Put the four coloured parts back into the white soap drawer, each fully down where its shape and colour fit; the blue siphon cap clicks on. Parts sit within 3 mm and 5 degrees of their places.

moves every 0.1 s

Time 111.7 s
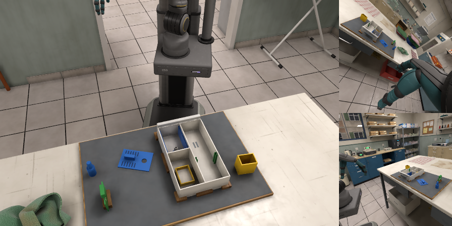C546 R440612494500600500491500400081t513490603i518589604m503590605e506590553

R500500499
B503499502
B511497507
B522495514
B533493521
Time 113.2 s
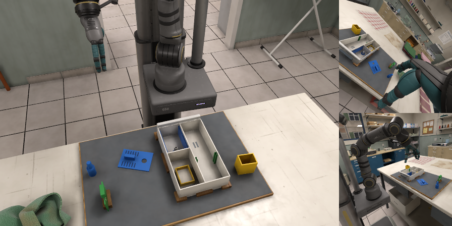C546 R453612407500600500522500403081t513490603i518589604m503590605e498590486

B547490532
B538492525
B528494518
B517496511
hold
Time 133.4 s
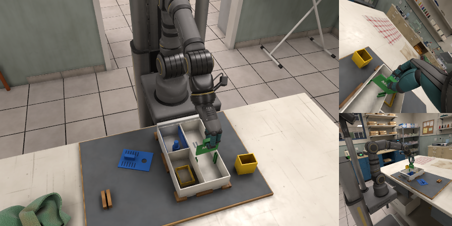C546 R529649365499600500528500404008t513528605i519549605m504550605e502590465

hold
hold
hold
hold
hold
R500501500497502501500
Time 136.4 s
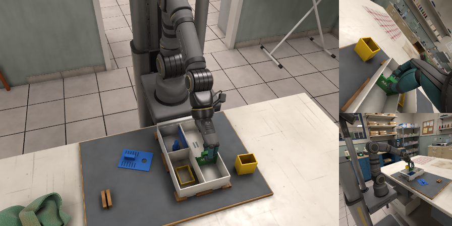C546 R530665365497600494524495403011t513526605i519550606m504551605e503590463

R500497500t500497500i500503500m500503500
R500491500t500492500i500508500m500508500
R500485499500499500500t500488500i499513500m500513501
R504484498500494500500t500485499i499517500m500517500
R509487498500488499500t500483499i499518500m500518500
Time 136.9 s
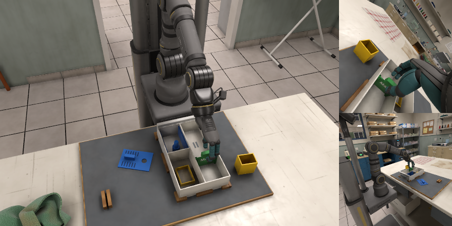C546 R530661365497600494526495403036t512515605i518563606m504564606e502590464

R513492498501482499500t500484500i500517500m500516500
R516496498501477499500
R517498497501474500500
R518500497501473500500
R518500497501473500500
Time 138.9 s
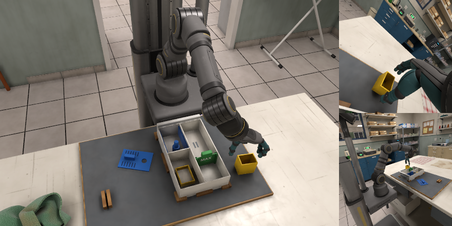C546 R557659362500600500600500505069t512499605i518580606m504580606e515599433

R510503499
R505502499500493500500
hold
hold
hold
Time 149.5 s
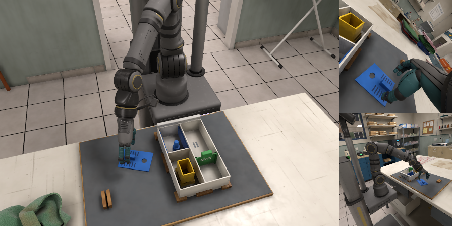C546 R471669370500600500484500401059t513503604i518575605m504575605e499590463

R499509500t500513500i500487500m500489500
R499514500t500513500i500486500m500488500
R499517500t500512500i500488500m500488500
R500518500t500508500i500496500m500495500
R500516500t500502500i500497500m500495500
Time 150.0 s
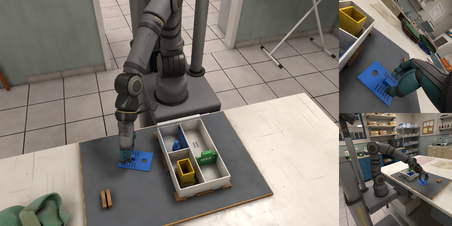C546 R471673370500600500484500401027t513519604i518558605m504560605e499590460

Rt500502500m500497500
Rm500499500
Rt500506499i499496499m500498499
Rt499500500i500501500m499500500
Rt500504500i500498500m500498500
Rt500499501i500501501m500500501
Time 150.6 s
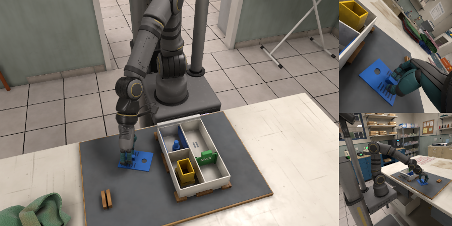C546 R471676370500600500484500401020t513523604i518556605m503557605e499591459

Rt501505500i500497500m500497500
Rt500505500i501497500m500496500
Rt500506500
Rt500504500i500497500m500496500
Ri500497500m500496499
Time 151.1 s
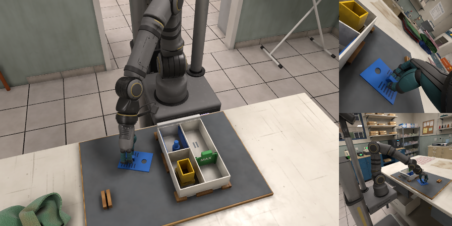C546 R471676370500600500484500401011t513529605i518552605m503552605e499591459

Ri500497500m500495499
Rt500502500i500497500m500495499
Rt500503500i499497500m500495499
Rt500505499i499497500m500495498
Rt500506499i499497500
Rt499506498i499495499
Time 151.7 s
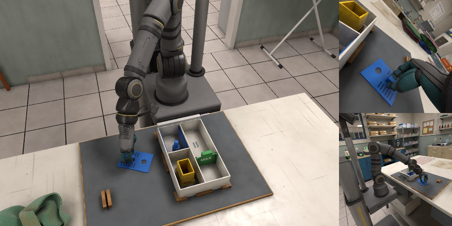C546 R471676370500600500484500401008t513528605i518550606m503549605e499591459

Rt499505498
hold
hold
hold
R500492499500501500500
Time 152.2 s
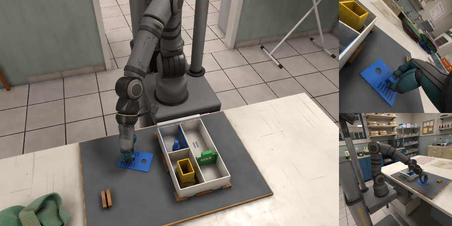C546 R471676370500600500484500401008t512527605i517548606m503548605e499591459

R501484499501504500500
R503474500501509500500
R505468501502516500500
R508465503502521500500
R511465505502525501500
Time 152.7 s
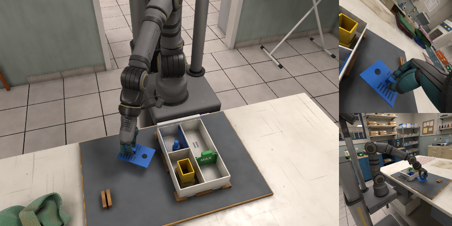C546 R473666371500600502469502405008t512527605i517548606m503548604e499590464

R516468507502526501500
R520472509502527501500
R525477511502527501500e504501513
R528482513502527501500
R531489514502526500500
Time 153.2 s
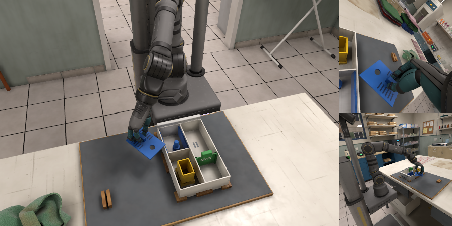C546 R482656375500600505438504422008t512527605i517548606m503548604e501591471

R533494514502526500500
R533497515502526500500
R533498515502526500500
R534499515502526499500
R533500515502526499500
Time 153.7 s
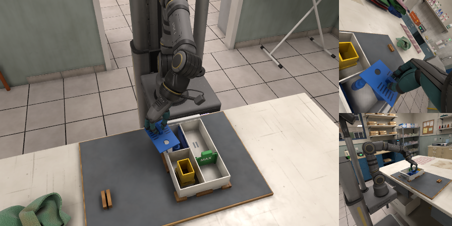C546 R495655381503600507415506447008t512527605i517548606m503548604e503591471

R531502513502523499500
R526504512502519499500
R518503508
R509502504
hold
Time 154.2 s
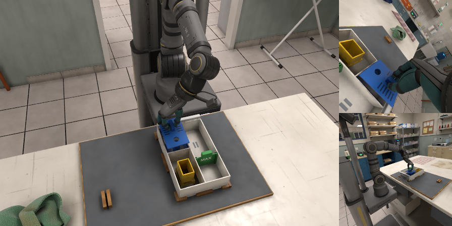C546 R503656385505600507407507465008t512527605i517548606m503548604e504590467

R501501500500501500500
R500500499
hold
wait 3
R499502500497501499500
R499505501494501498500
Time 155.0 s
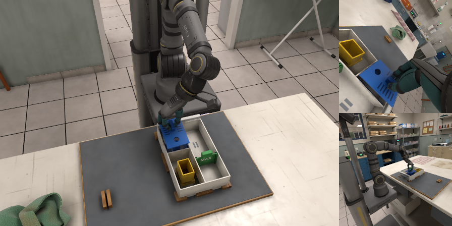C546 R503656385505600507406507466008t512527605i517548606m503548604e504590467

R499506502494501498500
R499507501
R499509500
R500512500
R500511500
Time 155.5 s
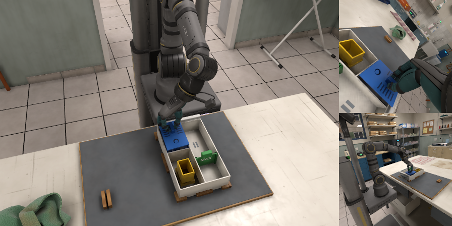C546 R503659385507600501406507466008t512527605i517548606m503548604e504590469

R500509500
R499505498
R499504498499500500500
R499503498
R499504499499500501500
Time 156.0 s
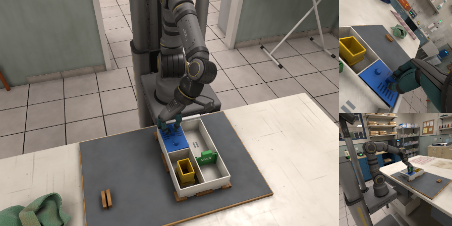C546 R503662385507600501406507466008t512527605i517548606m503548604e504590469

R500506500497500502500
R501507501495500504500
R501507501494500504500
R501506501495500504500
hold
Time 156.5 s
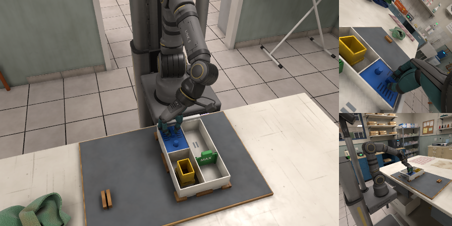C546 R503664385503600495406501466008t512527605i517548606m503547604e504590470

hold
R500501500
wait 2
Rt500502500i500498500m500499500
R500500500t500499500i500499500m500499500
Ri500501500m500501500
Rt500499500i500502500m500502500
R500499499t500498500i500503500m500503500
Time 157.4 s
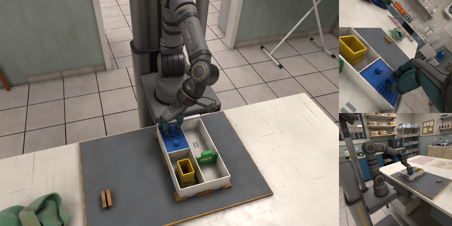C546 R503665386502600494406500466011t512525605i517549606m503549604e504590470

R499497499t500497500i500503500m500503500
R499489499t500492499i500510499m500509500
R499479499t500489499i500513499m500513500
R500463500501500500500t500492500m500511501
R499449502502500501500
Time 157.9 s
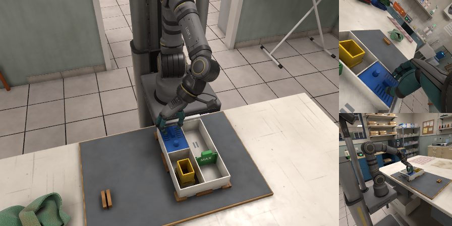C546 R503659386502600494406500466033t512516604i517562605m503561605e504591472

R498440507504500501500
R495440514504500501500
R494457520504500501500m500501500
R493477523504500501500
R494493518
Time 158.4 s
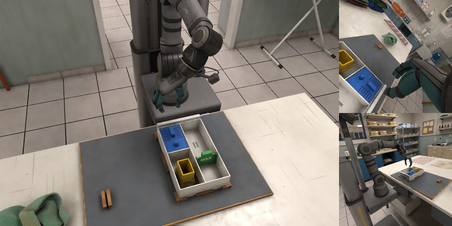C546 R501640391500600498406500466037t512514605i517564605m503564605e503592479

hold
hold
hold
hold
hold
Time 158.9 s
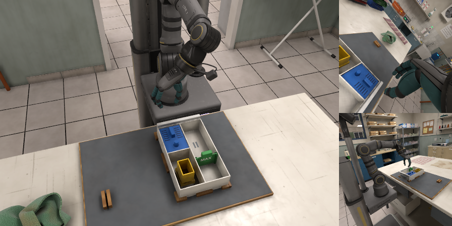C546 R500640394500600500406500466037t512514605i517564605m503564605e503592481

hold
hold
hold
hold
hold
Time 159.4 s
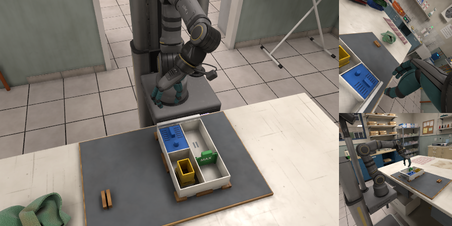C546 R500640394500600500406500466037t512514605i517564605m503564605e503592481

done
